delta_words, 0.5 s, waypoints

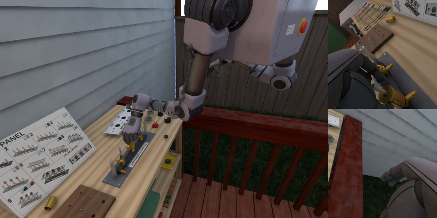R 313 400 1112, 0 100 0, -64 1 77, 96, tips 15 -12 123, 26 105 124, 5 106 125, -16 106 122, -40 102 103. L -199 585 706, 1 100 0, 47 0 89, 13, tips 14 -26 124, 22 -65 126, 5 -43 68, -11 -41 61, -27 -38 55. Base. Camera 686, -2 49 87, 100 4 0

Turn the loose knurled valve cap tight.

R right 0 tipaway 0 L left 5 near 1 cw 67 close 13t502491498i499511496m500500496r500499496l500499497 B500500500
